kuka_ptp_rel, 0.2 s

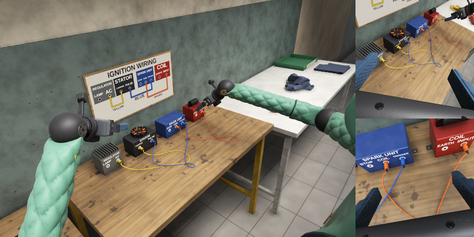R joints 66 49 -57 85 -123 61 23, 1017 -390 200, 69 12 -71, 17 -99 0, 110. L joints 51 51 -19 118 -98 71 -2, 758 268 436, 60 -66 -46, -75 -66 -4, 110. Torso joints 675. Camera 35 482 830, 72 -50 -47, -59 -80 -6

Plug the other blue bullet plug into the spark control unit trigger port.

END
